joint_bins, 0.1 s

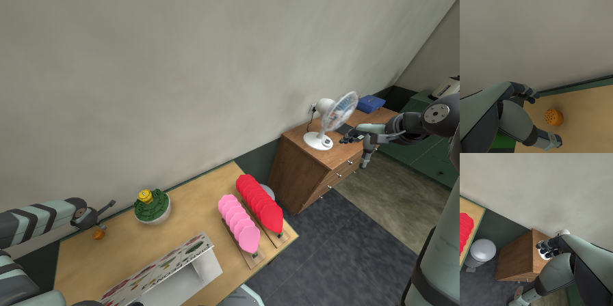R joints 161 -16 -55 114 -55 -20 -4, 454 -330 521, 0 0 -100, 100 0 0, 81, tips 13 -10 103, 18 89 104, 3 90 105, -11 90 102. L joints 110 71 21 88 41 29 1, 370 603 118, 0 1 -100, -26 -97 -1, 67, tips 12 0 105, 20 -78 105, 6 -79 105, -9 -34 55. Torso joints 838. Base. Camera 135 5 824, 71 2 -71, 3 -100 0

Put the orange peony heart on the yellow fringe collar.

128 128 128 128 128 128 128 255 128 128 128 128 128 128 128 128 128 128 128 128 120 126 129 121 127 125 134 211 128 128 128 128 128 128 128 128 128 128 128 128 128 128 128 128
